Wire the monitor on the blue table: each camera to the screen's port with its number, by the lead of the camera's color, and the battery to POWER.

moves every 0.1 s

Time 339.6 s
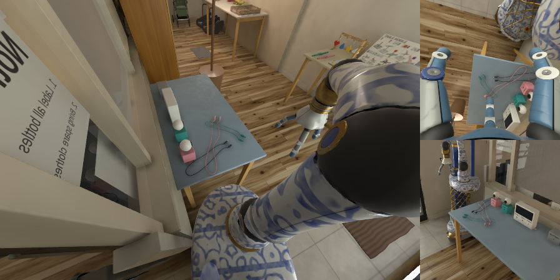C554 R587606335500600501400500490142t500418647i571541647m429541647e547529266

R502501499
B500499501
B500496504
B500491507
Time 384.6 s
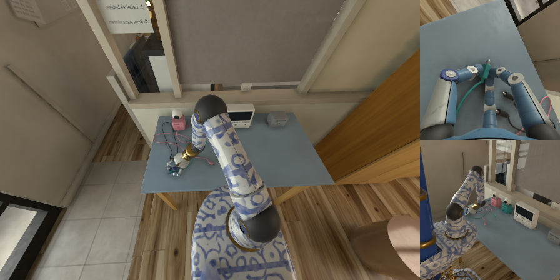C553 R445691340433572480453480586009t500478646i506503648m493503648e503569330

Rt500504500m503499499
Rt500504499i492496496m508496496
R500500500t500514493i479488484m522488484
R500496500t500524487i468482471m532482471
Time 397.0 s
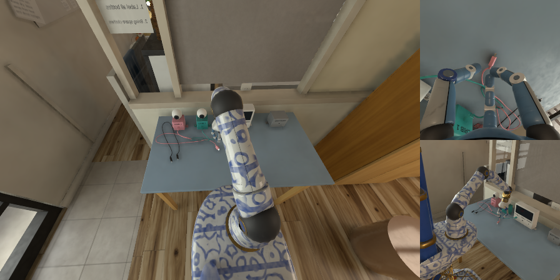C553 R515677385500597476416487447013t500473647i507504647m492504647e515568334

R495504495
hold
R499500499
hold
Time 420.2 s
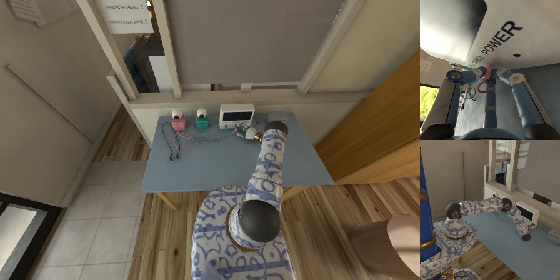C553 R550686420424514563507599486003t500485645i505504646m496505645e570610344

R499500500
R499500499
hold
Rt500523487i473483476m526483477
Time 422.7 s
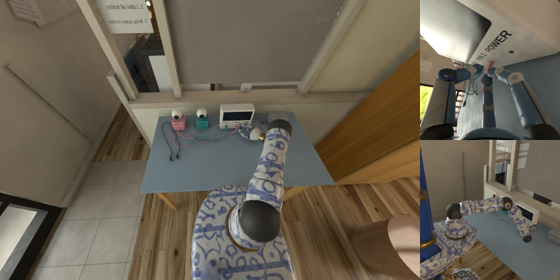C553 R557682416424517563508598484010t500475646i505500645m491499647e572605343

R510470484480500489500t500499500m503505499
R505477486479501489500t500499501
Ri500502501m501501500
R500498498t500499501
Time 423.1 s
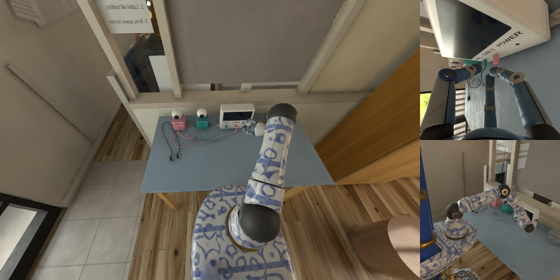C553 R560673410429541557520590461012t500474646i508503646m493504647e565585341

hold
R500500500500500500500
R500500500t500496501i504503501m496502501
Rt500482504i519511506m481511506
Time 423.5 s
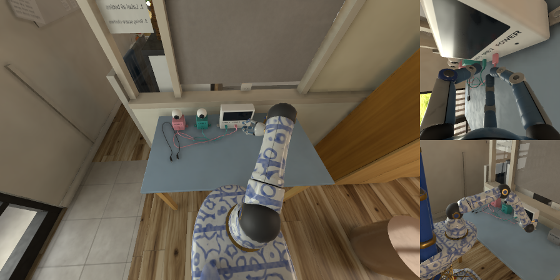C553 R560674410429541557520590461014t500473647i508504647m492504647e565585341

Rt500464505i537522507m463521507
Rt500455501i550529502m450529502
Rt500463497i547527495m454527495
Rt500478495i532519492m468519492
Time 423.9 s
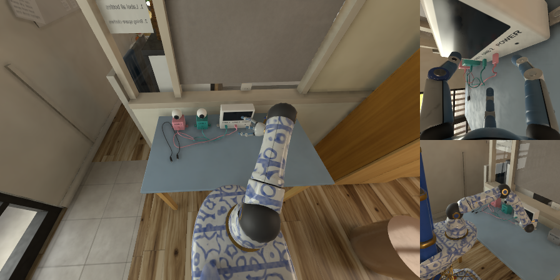C553 R560673410429541557520590461114t500429650i554531653m447531653e565585341

Rt500489496i517510494m482510494
Rt500494498
Ri503502499
hold
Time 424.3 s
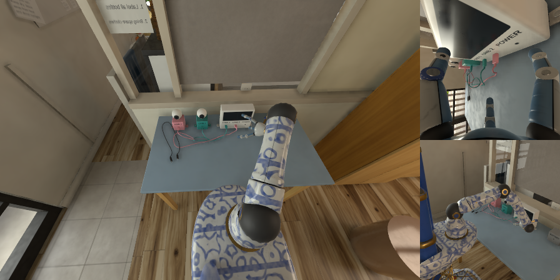C553 R560673410429541557520590461142t500417647i570541647m429540647e565585341

Rt500502500m501500500
R495500498499501499500t500508500i495497500m505497500
R487500495499501497500t500513500i490494500m510495500
R473499490497503492500t500511500m509495500
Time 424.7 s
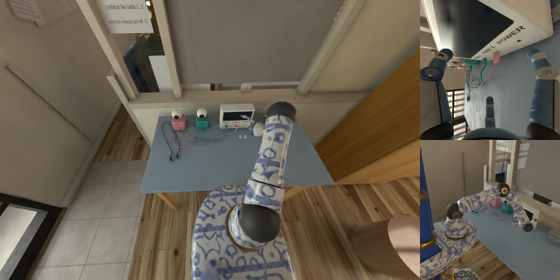C553 R557674409430543558521589460136t500424647i566538647m434538647e563583341

R457500485494507486500t500509499i491495499m509495499
R446499481492509481500t500506499i491495499m509495499e440451485
R442499478490511478500t500505500i491494500m509495500e431451477
R442500478489512476500t500505500i490494500m510494500e429456469
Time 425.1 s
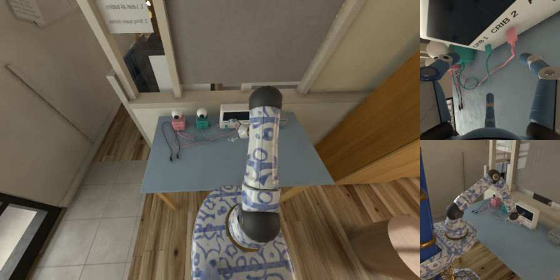C553 R537674402452564560536577448112t500434646i554532646m446531647e540564335

R441500478488513475500t500507500i489494500m510494500e429464463
R440501478485513476500t500508500i490494500m510494500
R440501478483513478500t500508500i490494500m510494500
R440501479482512482500t500508500i490494496m510494496
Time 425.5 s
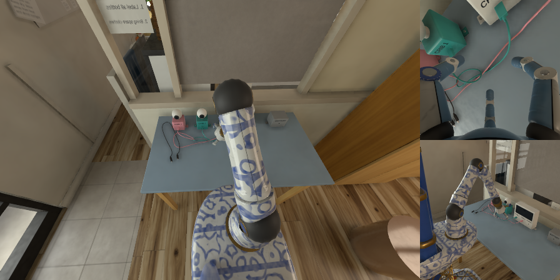C553 R513676392488586550546550426088t500443647i543525647m457525647e514552320

R441500482481511485500t500508500i490494493m510494493e507500503
R443499484479511489500t500508500i489494489m510494489
R440501481476510494500t500509499i489494489m511494489
R440501481475509498500t500512493i490495492m510495492e506535534
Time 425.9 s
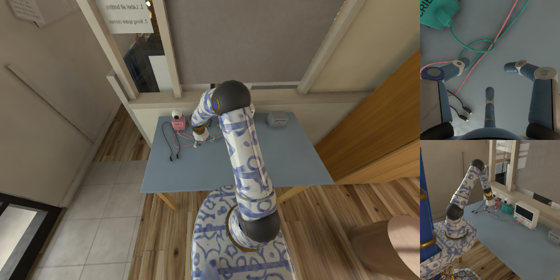C553 R488676382509597522539517409061t500453646i529517636m470517636e515556324

R440501481474509500500t500512490i491495496m510495496e507547540
R442503483475509501500t500512488m507496499e502556539
R444506483478508502500t500511492i496497500e491560532
R451510485482507502500t500509495e485557522
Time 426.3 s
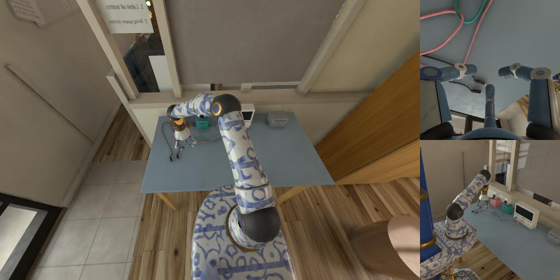C553 R463677372510598485528483406037t500468634i521512632m479512633e515577339

R460514488487505502500t500507498e481549513
R472514492492503502500t500505500e485536507
R485509496497502501500t500494502i498499499m502499499e493520503
R494504499t500503500i499500500m501500500e499508501
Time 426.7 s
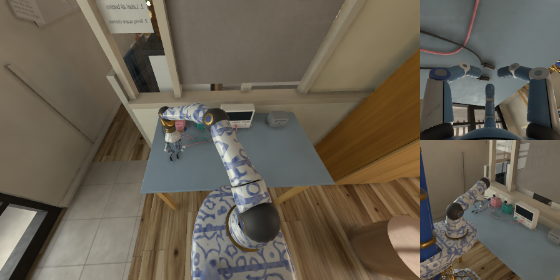C553 R450682368508596472524470407031t500474633i520511633m480511633e508593343

Re501503501
Rm499500500
hold
hold
Ri493496502m507496502
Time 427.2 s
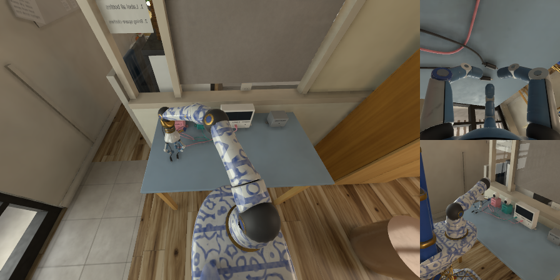C553 R450683368507596472523471407029t500477632i519511633m480511632e508594343

hold
Ri493496502m508496502
Ri494496502m507496502
Ri496498503m504498503
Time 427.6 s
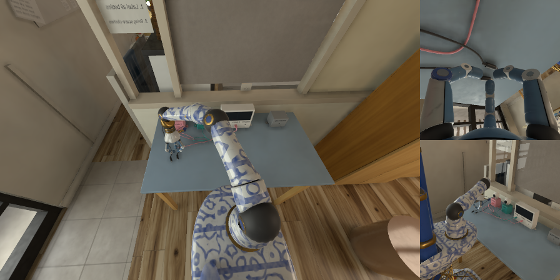C553 R450683368507596472523471407018t500478632i512507635m488507635e508594343

Ri499499503m501499503
Ri501501504m498501504
Ri503502505m497502505
Ri503502504m497502504
Ri504502504m496502504
Ri504502504m496502504
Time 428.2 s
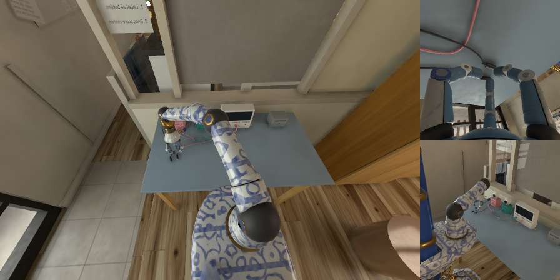C553 R450683368507596472523471407021t500478632i515509643m485508643e508594343

Ri504502504m496502504
R500500500m497502503
R499505501
R498510503501500500500
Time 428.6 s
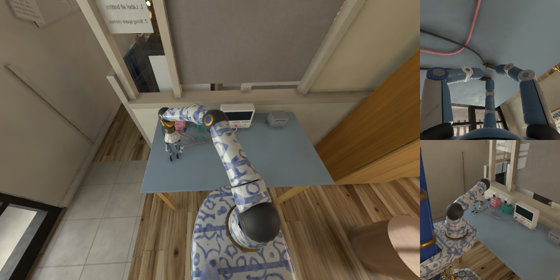C553 R449684368507596472523471407027t500478633i518510646m482511647e508594343

R497515505
R497517504501500501500
R498515502
R500508501
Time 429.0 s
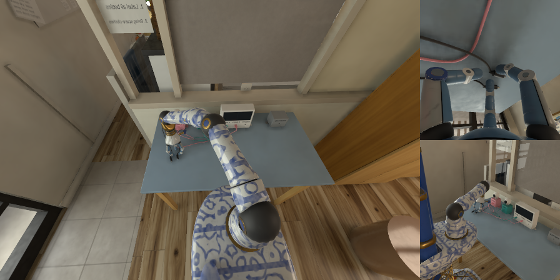C553 R448691370507596473524472407027t500478632i518510646m482511647e506599343

R500504501
hold
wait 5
R500500500
R500501500
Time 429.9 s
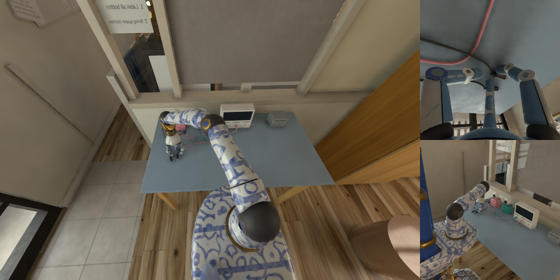C553 R448691370507596473524472407027t500478632i518510646m482511647e506600343

hold
R500501500
R500501500
R500501500
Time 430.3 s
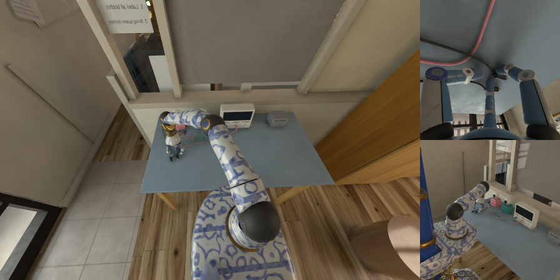C553 R448692370507596473524472407027t500478632i518510646m482511646e506601343

R500502499
R500500500m500499500
hold
hold
hold
Rm500499501
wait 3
R501500499
Rm499500499
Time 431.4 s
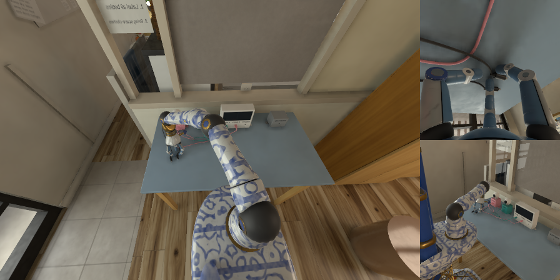C553 R448692370506596473524472407026t500478632i518510646m482509647e506600343

R500500500m499501499
Rm500502498
Rm500501500
Ri494496500m507497500
Ri492496501m508495501
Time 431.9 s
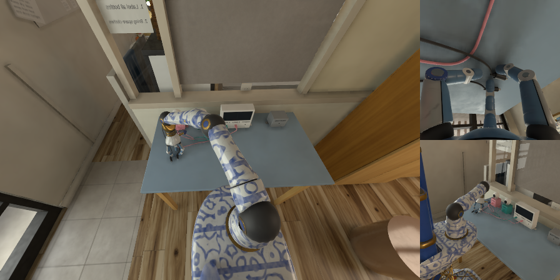C553 R448692370507596473524472407026t500478632i517510647m482511646e506600343

Ri492495500
Ri492496500m506496500
Ri492495500
Ri492495500
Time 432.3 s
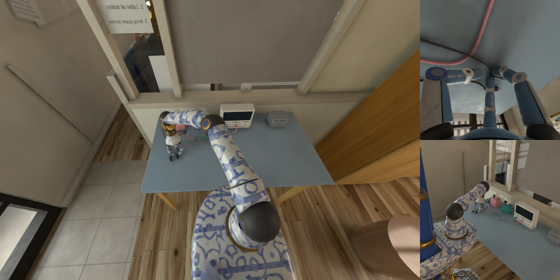C553 R448691370507596473524472407015t500478632i510507648m490506647e506600343

Ri491493497m502499499
Ri491492495m504499499
Ri494493494m505499498
Ri499496496m507499498
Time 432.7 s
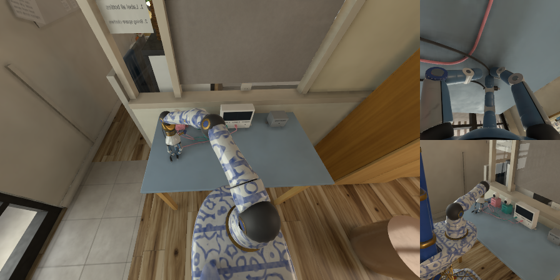C553 R448691370507596473524472407012t500478632i507504648m490504647e506600343

Ri503499498m508500498
Ri504501498m508501498
Ri502502498
Ri499502498m504502499
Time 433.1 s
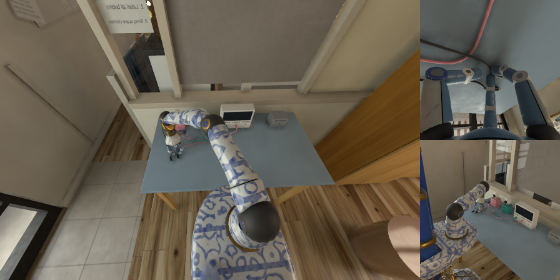C553 R448691370507596473524472407013t500478632i513505646m495505646e506600343

Ri494502499m500501500
Ri489501499m495501500
Rt500495503i487496490m504495488
Rt500488503i489494486m506494486
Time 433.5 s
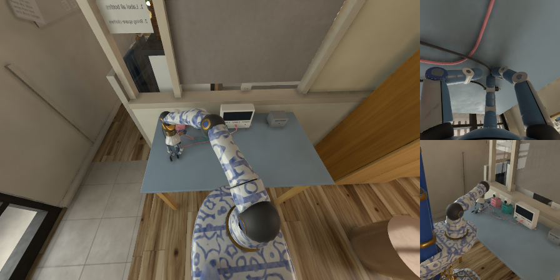C553 R448692370507596473524472407013t500477633i508506645m491506645e506600343

R500499500t500488503
hold
R501500500
hold
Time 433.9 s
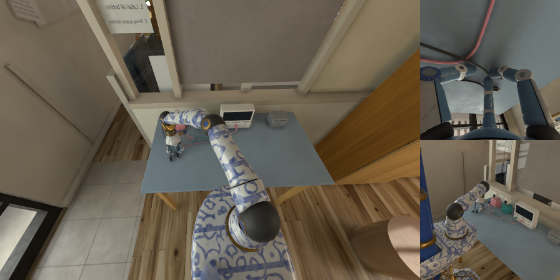C553 R449691370507596473524472407019t500466636i509501637m491501637e506600343

Rt500502498
Rt500505496
Rt500506497
R500498500
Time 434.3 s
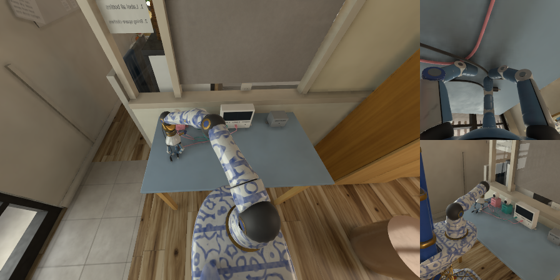C553 R449692370507596473524472407016t500469633i509501637m491501637e506600343

R500496500
R500494500
R500492499
R500489499
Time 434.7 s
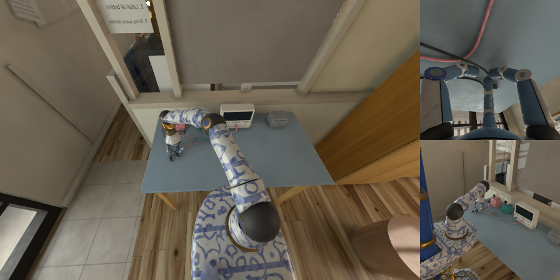C553 R449689370507596473524472407015t500471633i509501637m491501637e507599343

R500487500t500497501i491499494m509499494
R500487501t500499501i488497492m512497492
R500488500t500502500i485496489m515495489
R500491500t500503499i485496489
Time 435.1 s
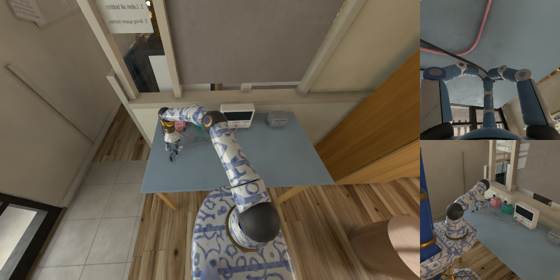C553 R448684370507596473524472407015t500470633i508499636m492500637e507595343

R500494500t500501500i488498492m512497492
R500497500t500499500
hold
hold
hold
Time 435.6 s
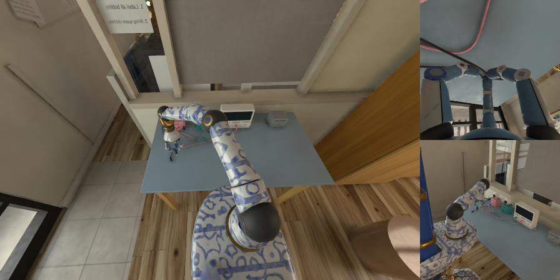C553 R448682370507596473524472407014t500471633i508498636m492499636e507595343

hold
R502496501
R506492502501499500500
R521491506504494501500
R538491510507488502500
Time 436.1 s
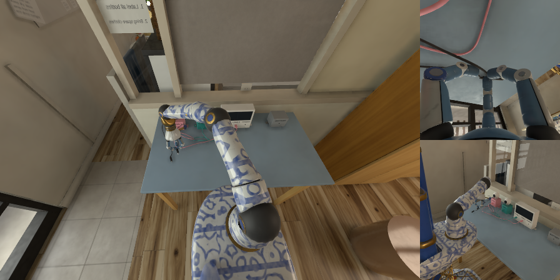C553 R453680371507597476527475407014t500471633i508498636m492499636e512591343

R549492512511481502500
R551495513515474502500
R547497512516471500500
R544497511516470498500
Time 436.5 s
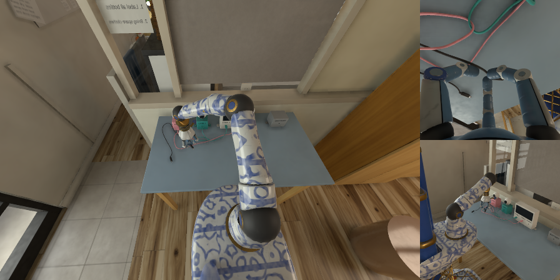C553 R473678377509600499559494419014t500471633i508498636m492499636e528575341

R541498510515471497500
R539498509514472495500
R537498509513472493500
R535499508512472492500
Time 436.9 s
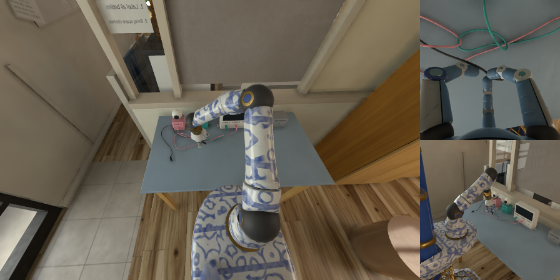C553 R491677383511596526588503453014t500471633i508498636m492499636e537564335

R534499508511472491500
R534499509510473489500
R534498509508474488500
R533499509507474488500
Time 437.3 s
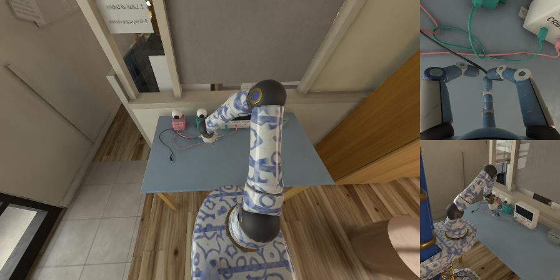C553 R506677387510589544599492492014t500471633i508498636m492499636e541558330

R533499509506474488500
R532499509504475487500
R533498509503476486500
R533498509502476487500
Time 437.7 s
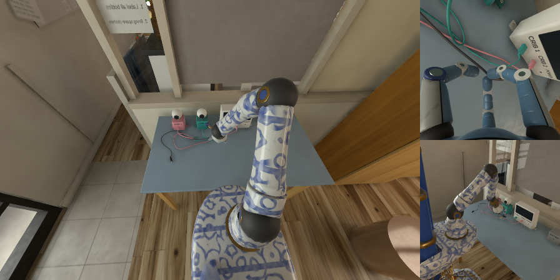C553 R520676391508584553592473528014t500471633i508498636m492499636e546555327

R534498509501475487500
R534499510499476487500e515498495
R534499510498476487500
R536498511498476487500
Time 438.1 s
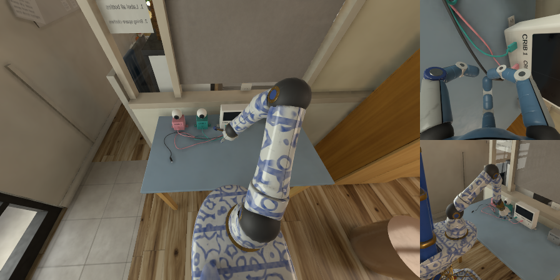C553 R535676396505583555568457559014t500471633i508498636m492499636e553554325

R537498511497476488500
R538498512496475488500
R540498512495475488500
R543497513495475489500
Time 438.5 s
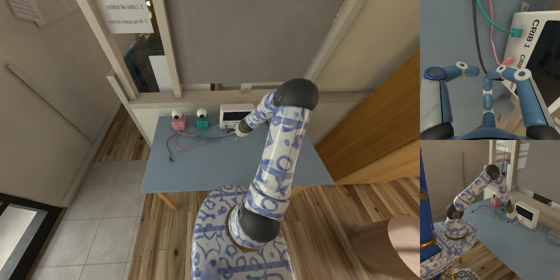C553 R551675401500586552532451581014t500471633i508498636m492499636e555554324

R547497516495475490500
R549498518495476491500
R539501521496481493500
R525502523497487495500
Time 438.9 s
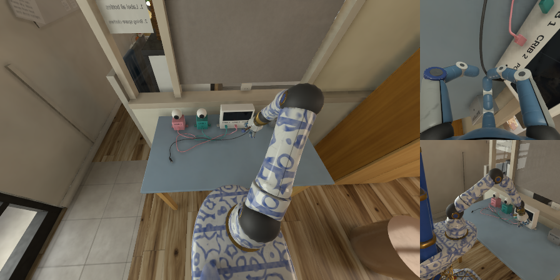C553 R570674408495589544496455589014t500471633i508498636m492499636e562559326

R512502518
R504501510
R500500504501500500500m512499493
hold
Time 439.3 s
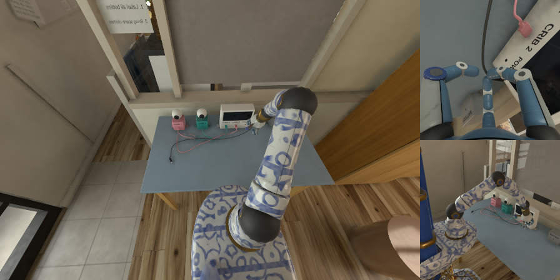C553 R573675414495590543490457590014t500471633i508498636m492499636e563563329

hold
hold
hold
hold
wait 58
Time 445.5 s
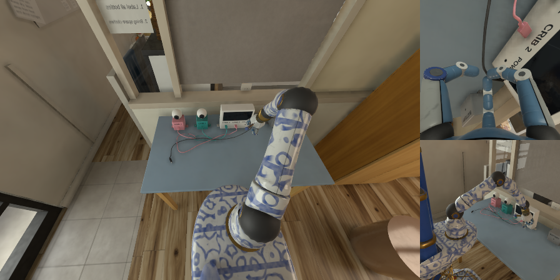C553 R573675414495590543490456589014t500471633i508498636m492499636e563563329

hold
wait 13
R496505500
R491512500499500500500
R487519501498500499500
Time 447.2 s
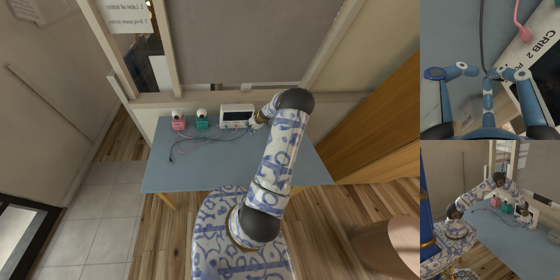C553 R571679414495591542490457590014t500471633i508498636m492499636e562564331

R485521503497499499500
R488516505
R494508506
R498503506
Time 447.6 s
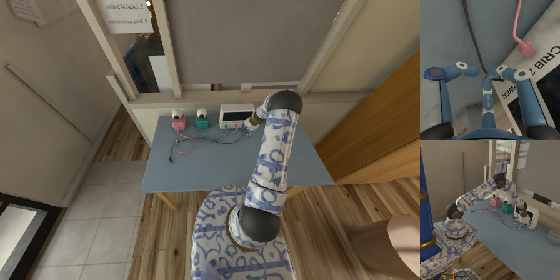C553 R566685416495592540489460591014t500471633i508498636m492499636e559569335

R500501504
R500500503
R500499503
hold
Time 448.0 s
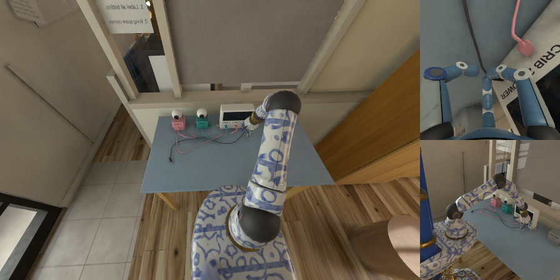C553 R567685417495592540489460591015t500471633i508497635m492498635e558570336

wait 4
R499500503
R499500506
R499499507
R499499508
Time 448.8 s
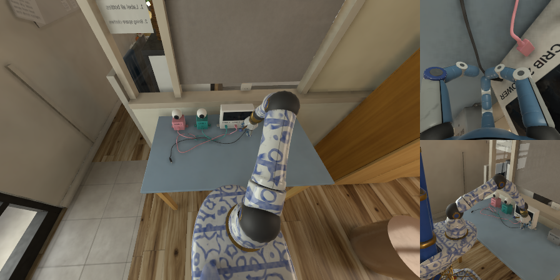C553 R566685418495592540489460591016t500471633i508494634m492495634e558571337

R499499509
R499499510
R499499511
R499499512
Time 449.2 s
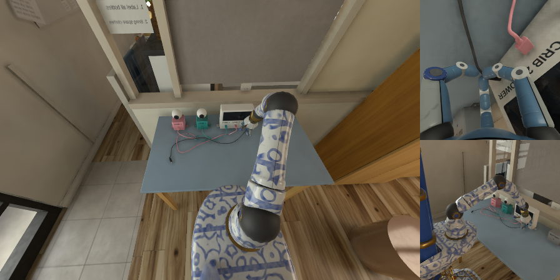C553 R566685420495592540489460591020t500471633i508489632m492491632e557572338

R498499512
R499501501500500500500
R499500499
hold
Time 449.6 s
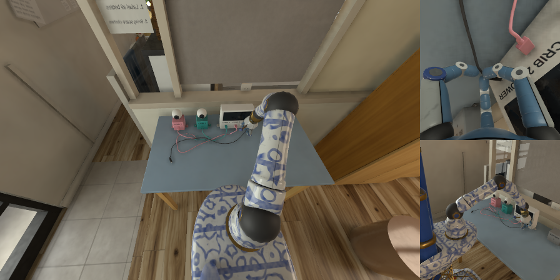C553 R567685419495592539488460591019t500471633i508490632m492492633e558572337

hold
hold
hold
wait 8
R498498502501501500500
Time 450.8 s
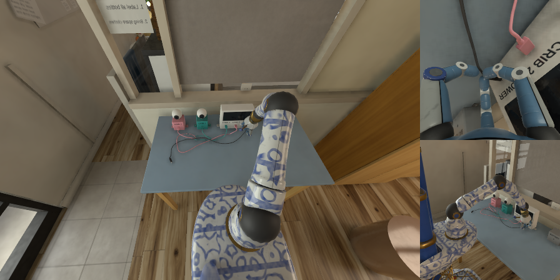C553 R567685419495592539488460591019t500471633i508491632m492492633e558572337

R498498499
R499499497
R500499497
R500499496
